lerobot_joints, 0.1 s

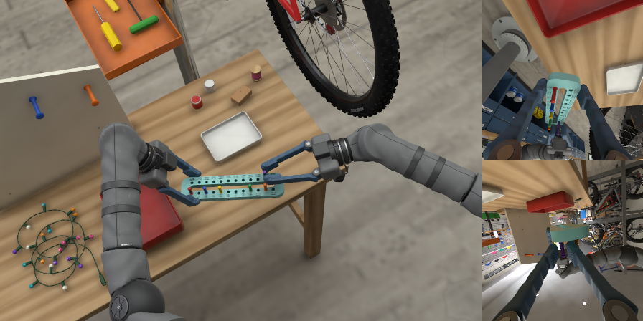R joints 52 18 -59 73 136 -51 120, 609 131 171, 8 98 -17, -100 8 0, 16. L joints 72 38 -56 53 135 -125 133, 640 316 149, -11 -42 -90, 97 -25 0, 58. Camera 67 217 1245, 48 -3 -87, -25 -96 -11
{"right_j1.pos": 52.5, "right_j2.pos": 17.7, "right_j3.pos": -59.0, "right_j4.pos": 72.8, "right_j5.pos": 135.9, "right_j6.pos": -51.1, "right_j7.pos": 119.8, "right_grip.pos": 13, "left_j1.pos": 71.9, "left_j2.pos": 37.8, "left_j3.pos": -56.1, "left_j4.pos": 52.9, "left_j5.pos": 134.6, "left_j6.pos": -124.6, "left_j7.pos": 132.5, "left_grip.pos": 47}

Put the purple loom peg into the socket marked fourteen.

{"right_j1.pos": 52.2, "right_j2.pos": 17.8, "right_j3.pos": -58.7, "right_j4.pos": 72.8, "right_j5.pos": 136.2, "right_j6.pos": -51.3, "right_j7.pos": 119.6, "right_grip.pos": 13, "left_j1.pos": 71.9, "left_j2.pos": 37.7, "left_j3.pos": -56.0, "left_j4.pos": 52.7, "left_j5.pos": 134.8, "left_j6.pos": -124.7, "left_j7.pos": 132.5, "left_grip.pos": 40}
